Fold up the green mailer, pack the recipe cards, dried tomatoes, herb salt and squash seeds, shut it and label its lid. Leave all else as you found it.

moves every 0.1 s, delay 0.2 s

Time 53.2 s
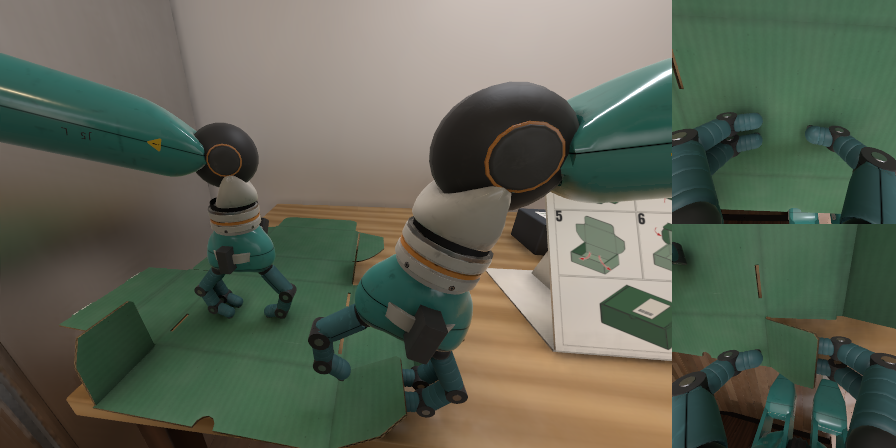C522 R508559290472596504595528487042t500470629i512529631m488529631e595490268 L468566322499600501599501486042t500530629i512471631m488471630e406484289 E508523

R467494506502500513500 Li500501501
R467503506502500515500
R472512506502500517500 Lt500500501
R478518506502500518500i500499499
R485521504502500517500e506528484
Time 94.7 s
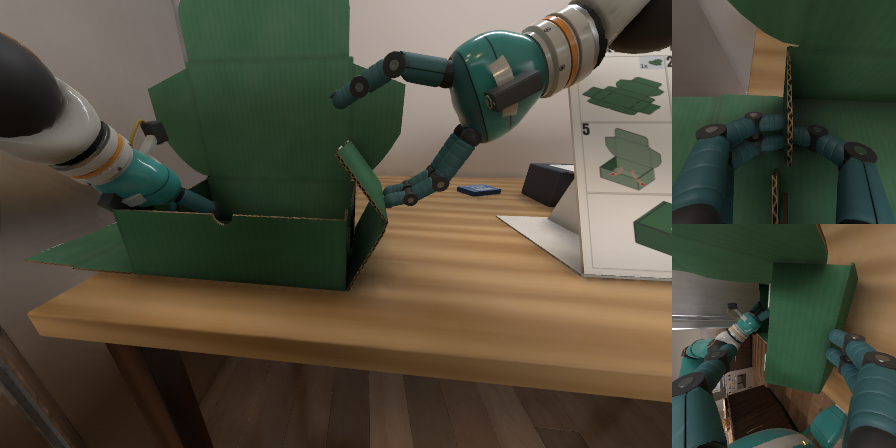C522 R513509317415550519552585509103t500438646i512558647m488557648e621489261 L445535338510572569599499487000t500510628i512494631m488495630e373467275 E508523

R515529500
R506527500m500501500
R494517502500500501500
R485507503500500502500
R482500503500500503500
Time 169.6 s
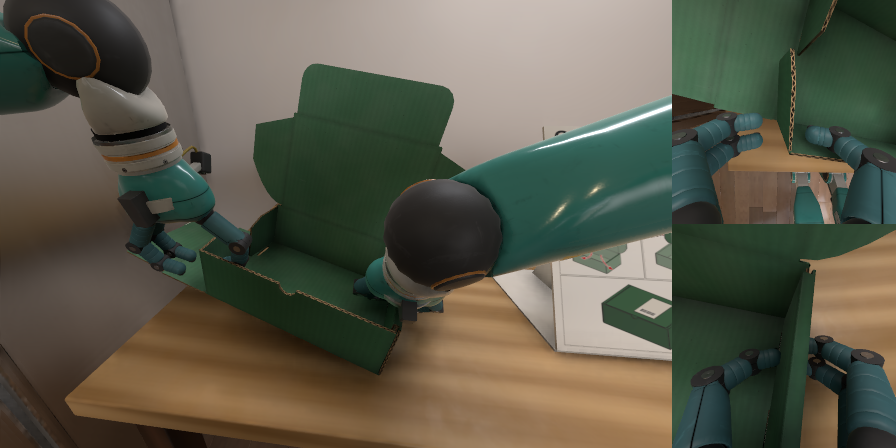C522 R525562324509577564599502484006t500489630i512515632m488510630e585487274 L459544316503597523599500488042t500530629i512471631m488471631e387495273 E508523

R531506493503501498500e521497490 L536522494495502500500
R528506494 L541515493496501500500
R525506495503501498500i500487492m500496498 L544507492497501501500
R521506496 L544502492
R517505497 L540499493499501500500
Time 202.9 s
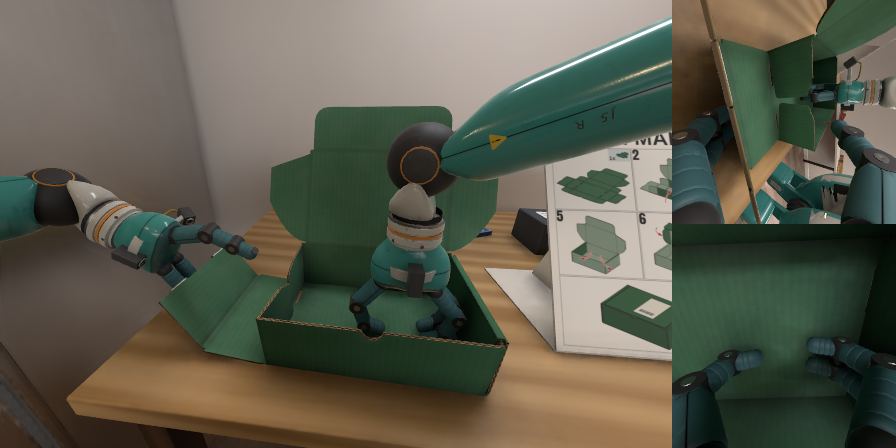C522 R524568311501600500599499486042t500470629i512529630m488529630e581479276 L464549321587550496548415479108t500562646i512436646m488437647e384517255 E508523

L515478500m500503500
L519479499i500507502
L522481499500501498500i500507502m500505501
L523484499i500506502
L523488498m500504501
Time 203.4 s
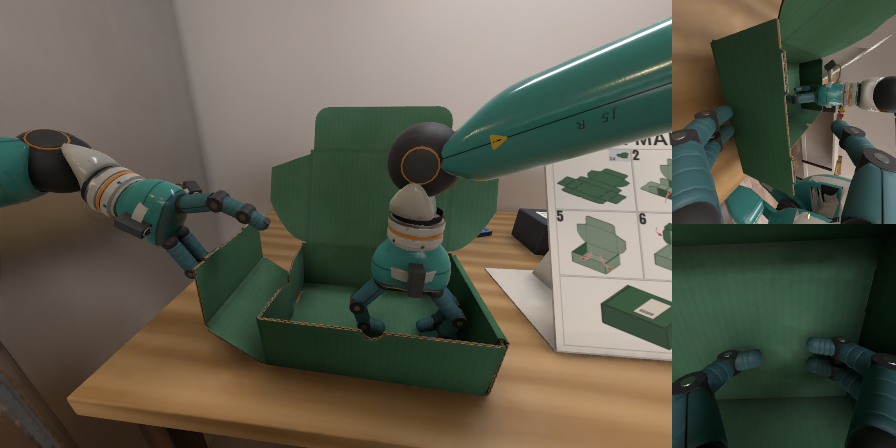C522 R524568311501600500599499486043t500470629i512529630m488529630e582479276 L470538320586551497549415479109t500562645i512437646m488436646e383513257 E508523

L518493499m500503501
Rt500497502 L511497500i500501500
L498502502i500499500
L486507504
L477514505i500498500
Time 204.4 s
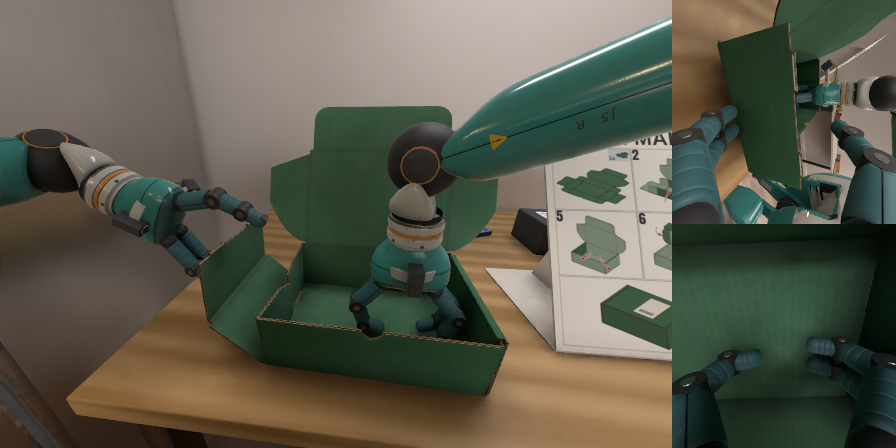C522 R524568311501600500599499486043t500469629i512529630m488529630e581479276 L467539320587549496547415478104t500562646i512441647m488441647e383514256 E508523

Rt500498502 L506517500
L515508499499500499500
L518501499499500497500
L516497499499501496500
L511488500499501495500m500498499
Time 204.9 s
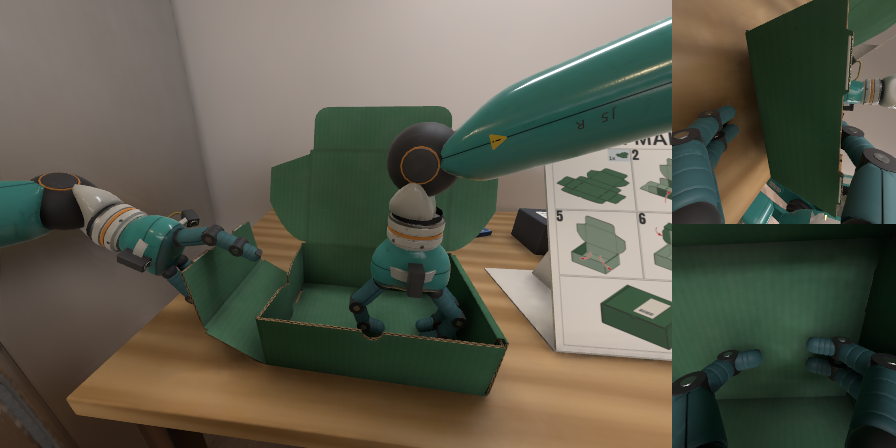C522 R524568311501600500599499486043t500470630i512529630m488529630e581479276 L466550320588548496546414478105t500562646i512439647m488440647e385519255 E508523

L508482500499501494500
L509480500499501494500
L512482500499501494500t500499500i500501500m500501500
L513486500499501495500t500493501i500506501m500505501
L514490500500500496500t500489501i500510501m500508501
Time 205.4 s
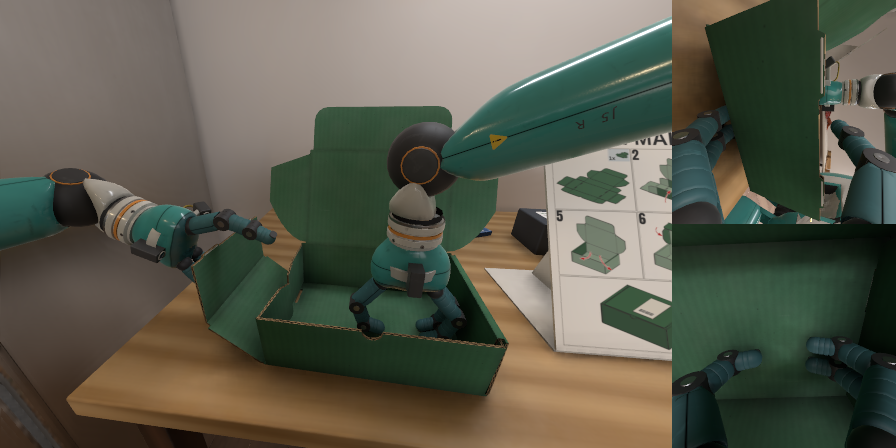C522 R523568311501600500599499486043t500470630i512529630m488529630e581479276 L473543319592539493537410479107t500562646i512438646m488439646e387520256 E508523

L513494501500500497500t500494501i500507501m500505501
L511498500i500505501m500504501
L508501501500500501500t500499500i500504501
L504503502500500502500t500499500m500503501
L502505502500500502500t500498499i500504500m500504500
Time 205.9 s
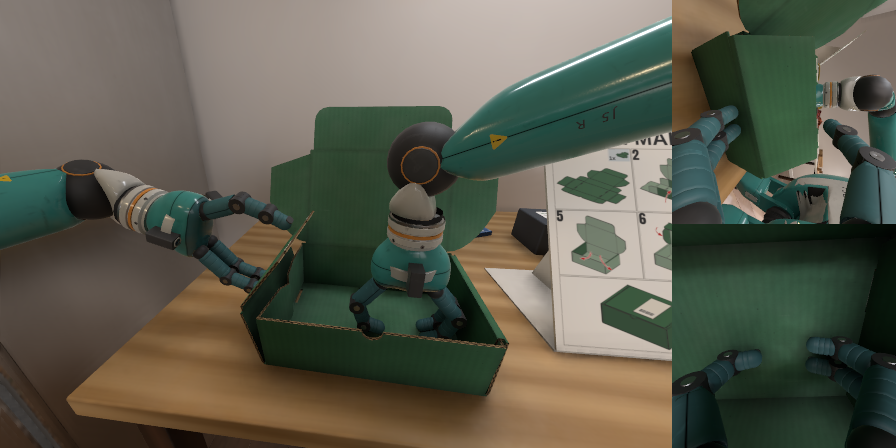C522 R524568311501600500599499486043t500470630i512530631m488529630e581479276 L479538319594534492531407479095t500554647i512442647m488443647e390522257 E508523

Rm500510506 L502505501500499502500t500497500i500505500m500505500
Rt500499502 L503505501500499502500t500495500i500506500m500505500
L503505502500500502500t500494500i500506500m500506500
L503505502500500502500t500493499i500507500m500507500
L502505501500500502500t500492499i500507500m500507500
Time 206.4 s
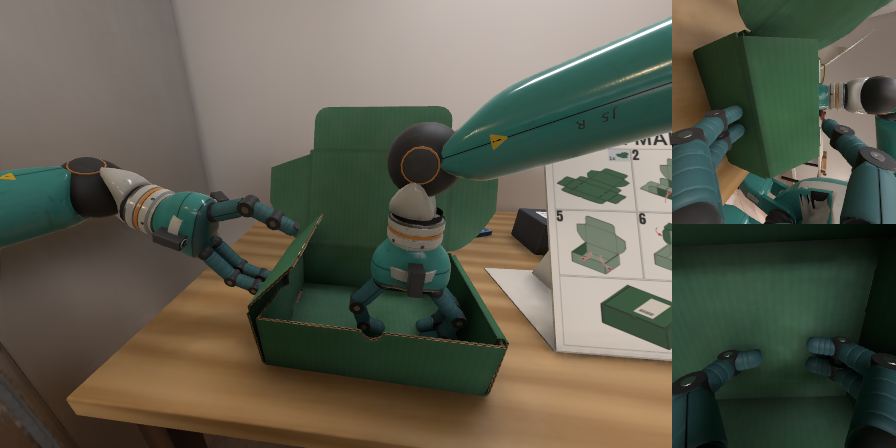C522 R524568311501600500599499486043t500470630i512530631m488529631e581479276 L481539319592538494536409479086t500551646i512447647m488447647e390521258 E508523

Rt500498501m500510505 L502505501500500502500t500492499i500508500m500508500
Ri500499502 L503504502500500502500t500491499i500509499m500509499
L503503501t500491499i500509499m500509499
Lt500489498i500511499m500512499
Lt500491498i500510499
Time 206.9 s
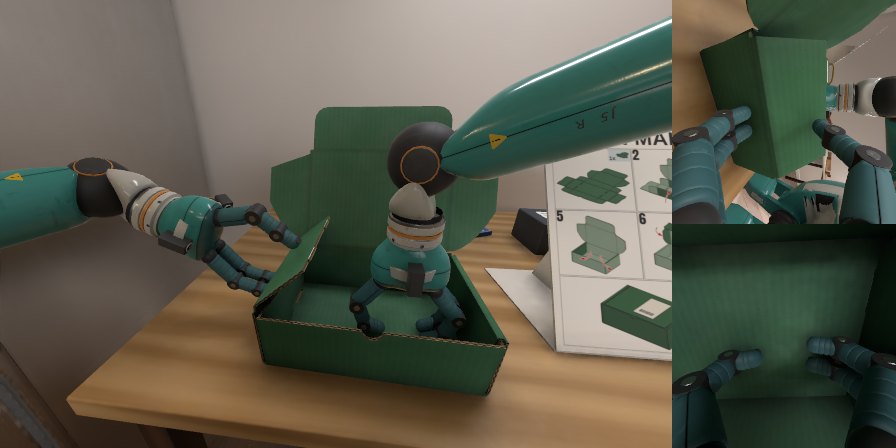C522 R523568311501600500599499486043t500470630i512530631m488529631e581479276 L481541319591542494540411479066t500540645i512457647m488456647e390520259 E508523

Lt500493498i500509499m500510499
Lt500495498i500508498m500509498
Li500507498m500509498
Lt500516500i500492498m500493498
L503500501500500500500t500514497i500493495m500495494
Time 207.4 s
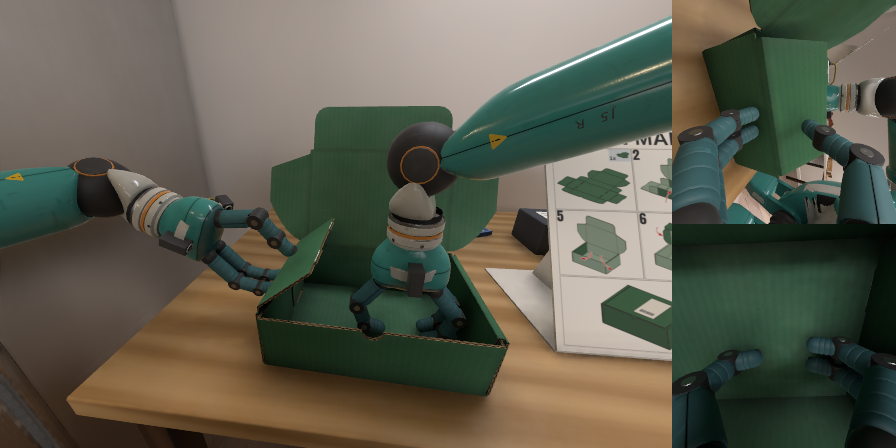C522 R524568311501600500599499486043t500470630i512530631m488529631e581479276 L481542319590542494540411479046t500527643i512465645m488464646e390520259 E508523

L504502501500499504500t500511500i500494500m500495500
Ri500498502 L503505502501498509500t500494498i500504500m500505500
Rt500499501 L505506502502498512500t500482494i500514498m500513499
L507506501502498515500t500479492i500517496m500517496
L508506500502497517500t500489496i500510498m500510498
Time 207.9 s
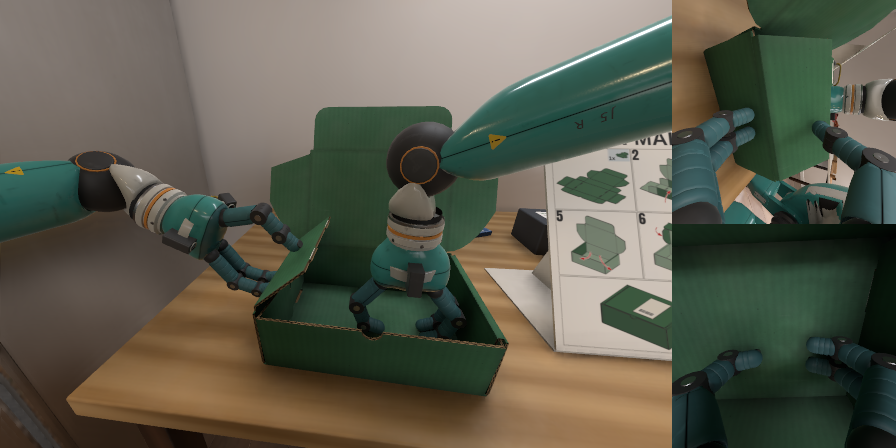C522 R523568311501600500599499486043t500470630i512530631m488529631e581479276 L482543319587548496546414478060t500538641i512461643m488461643e389518260 E508523

L510506500503497519500t500501500i500502499m500503499
L512508501504497521500t500509503i500497500m500497500
L512511502504496521500t500513503i500493501m500493501
L512513504506496521500i500492501m500492501
L510514506509496521500
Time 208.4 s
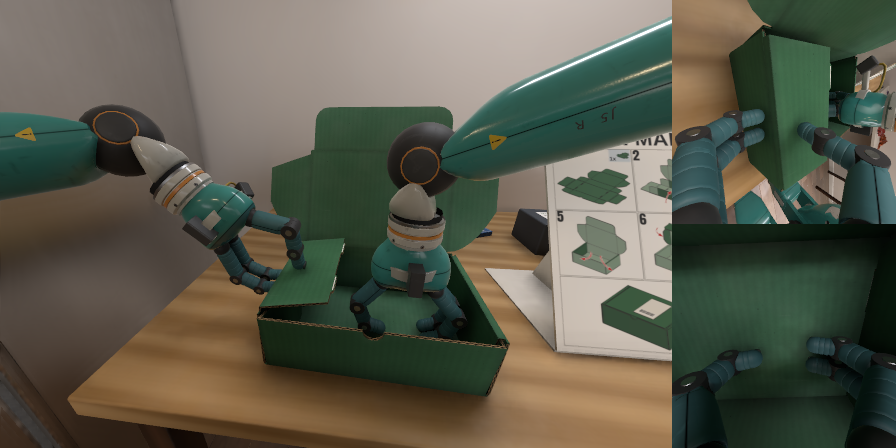C522 R524568311501600500599499486043t500470630i512530631m488529631e582479276 L485546319566575504574436477037t500524636i512471640m488470641e390508269 E508523

L508514507510495519500
L507513507509495517500
L505511506507496513500
L503508506506497508500i500501500
Lm500501500
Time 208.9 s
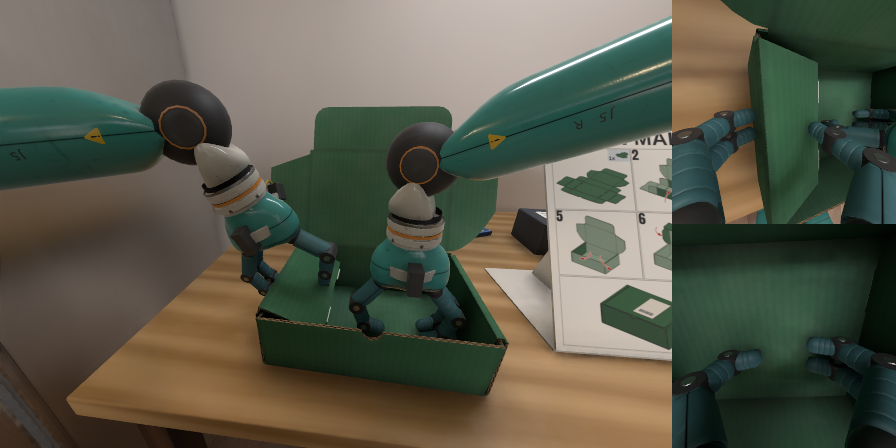C522 R523568311501600500599499486043t500470630i512530631m488529631e581479276 L488553322534591522593471478055t500534638i512462641m488462642e401504279 E508523

L501503503501500501500
L501502502
Lt500499499
hold
hold
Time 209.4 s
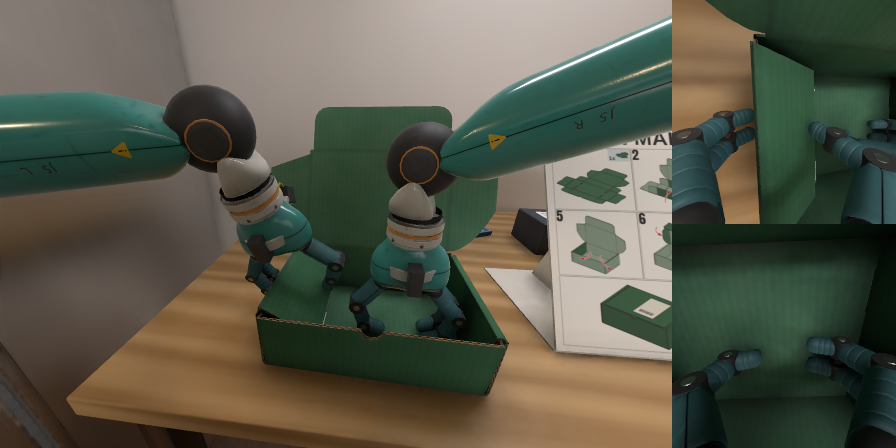C522 R523568311501600500599499486043t500470630i512530631m488529631e581479276 L489555324527592528595478479056t500535638i512462641m488461642e404504281 E508523

hold
hold
hold
Ri500497502m500510505
hold
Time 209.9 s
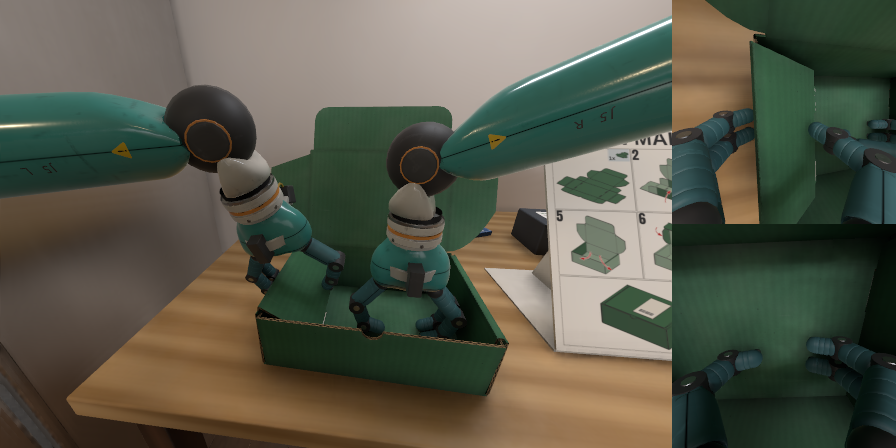C522 R523568311501600500599499486043t500470630i512530631m488529631e581479276 L489555324527592528595478479056t500535638i512462641m488461642e404505281 E508523

L500505504501499502500
L499511508504498504500
Ri500497501 L499513509505498506500
L499513508505498506500t500500501i500502499m500502499
L499511507505498506500
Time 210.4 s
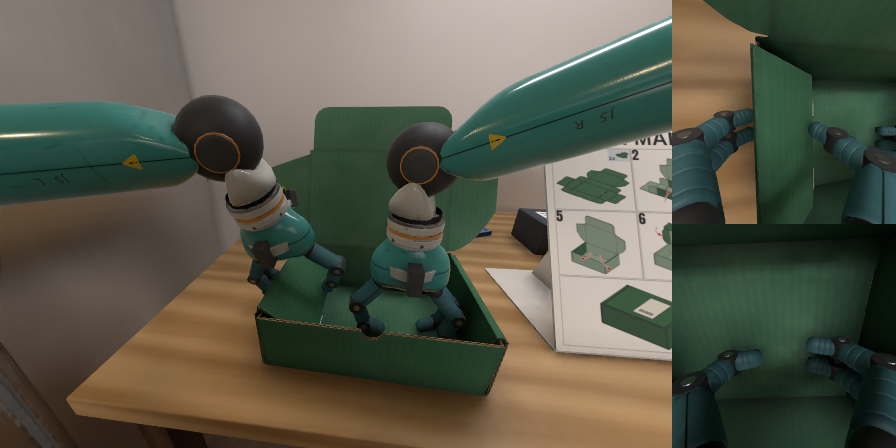C522 R523568311501600500599499486043t500470630i512529631m488529631e581479276 L488557325523592532597483480055t500534637i512462641m488462642e405505281 E508523

Rt500500501 L499509505505497506500
L499506504505497505500t500498499i500502499m500502499
L499504503504498504500t500497499
Rm500510505 Lt500496499i500502500m500502500
Lt500495498i500502499m500503499
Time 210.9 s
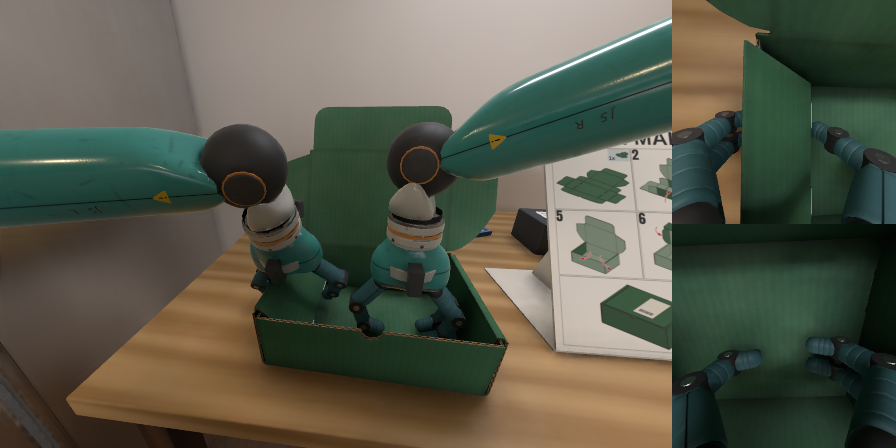C522 R523568311501600500599499486042t500470630i512529630m488529630e581479276 L488561328512590541598494483054t500536638i512465640m488464641e409507282 E508523

R500501501500500500500 L500501501t500495498i500503499
Ri500498502 Lt500494498i500503499m500503499
Ri500500501 Lt500494498i500503499m500503499
Rt500500499i500502499m500505502 Lt500493498i500503499m500503499
Rm500504502 Li500504499m500503499
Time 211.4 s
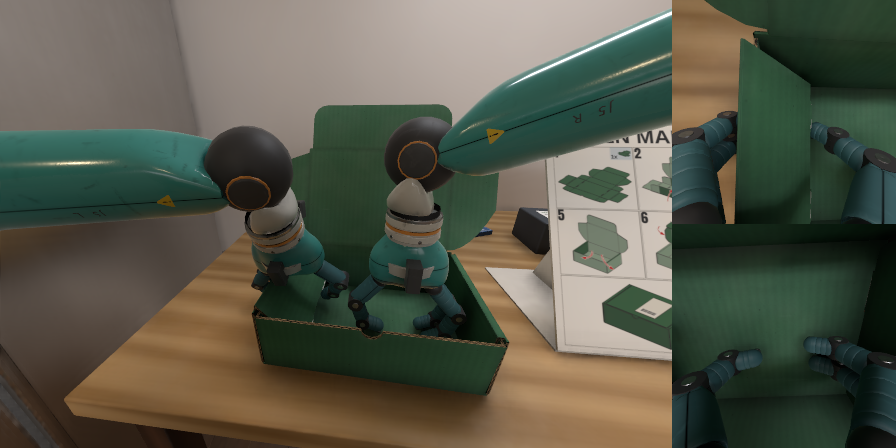C523 R523567311502600500599498486043t500470630i512527632m488533633e581478276 L488561328511590542599496484050t500534637i512467639m488467640e410507282 E508523

Rm500503501 Lt500492497i500504499m500504499
Lt500492496i500505498m500504498
R501504499m500502501 Lt500491496i500506498m500505498
R501504499m500501501 Lt500491496i500506498m500505498
R502510497499500501500 Lt500490496i500506498m500505498
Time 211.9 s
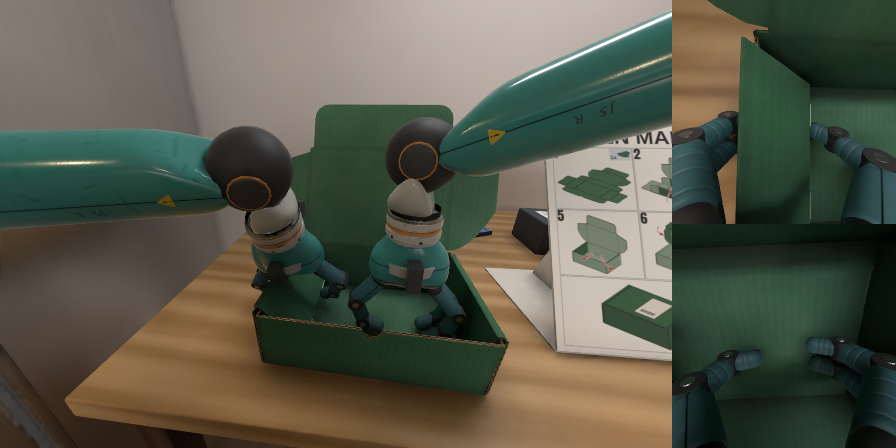C523 R523567311501600500599499486044t500470629i512529631m488533632e581478276 L488561328510590542599496484047t500533636i512468638m488469638e410507282 E508523

R504518495499500502500m500500501 L499501499500500500500t500489495i500506498m500505498
R503519495m500500501 L498500499i500507497m500506497
Rt500501501m500500503 L498499500500499501500t500488494i500508497m500507497
Rt500502501i500500502m500500503 L497497501t500488494i500508496
Rt500505500i500498501m500497501 L496496502t500487493i500508496
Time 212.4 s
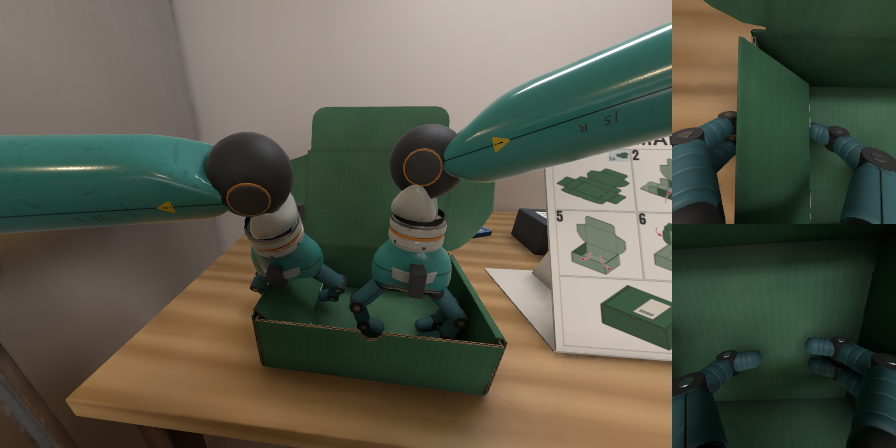C522 R524568311500600500599500487044t500469628i512528629m488531629e582479276 L487562328509590542599498484046t500532635i512469637m488470637e410508282 E508523

Rt500508499i500495500m500495500 L495495502500500499500t500486493m500507497
R503516496t500509499i500494500m500494500 L495495502500500498500t500486492i500507497
Rt500506500i500495501 L496499501500501498500t500488491i500512491m500511490
Rt500503501i500497502m500497502 L496500501501501499500t500484492i500518491m500517490
Rt500499502i500500503m500499503 L496499501502500500500t500484493
